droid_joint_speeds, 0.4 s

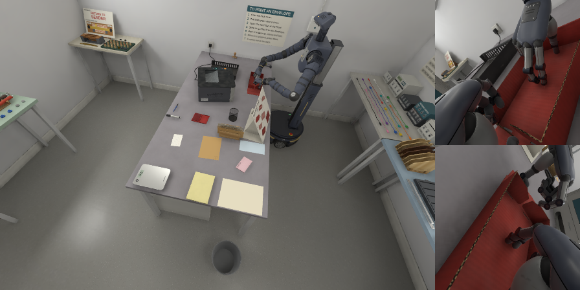R joints 33 30 -52 92 62 -55 -53, 513 -65 17, 27 0 -96, 5 100 1, 88, tips 15 -5 124, 24 98 126, 7 99 125, -9 41 66, -21 39 60. L joints 20 42 -47 107 39 -32 5, 502 101 46, 25 -23 -94, -68 65 -34, 29, tips 17 -16 107, 16 -77 108, 6 -44 75, -10 -40 66, -21 -39 60. Torso joints 710. Base. Camera 625 1927 1189, 8 -61 -78, -98 -21 6

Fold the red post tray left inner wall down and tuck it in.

[0.00, 0.00, 0.00, 0.00, 0.00, 0.00, 0.00, 0.23, 0.000, 0.000, 0.000, 0.000, 0.000, 0.000, 0.000, 0.000, 0.000, 0.000, 0.000, 0.000, 0.000, 0.000, 0.000, 0.29, 0.35, -0.16, 0.12, 0.66, 0.00, -0.36, 0.70, -0.002, 0.000, 0.000, 0.000, 0.000, 0.000, 0.000, 0.000, 0.000, 0.000, 0.000, 0.000, 0.000, 0.000, 0.000, 0.000, 0.000, 0.000, 0.000]
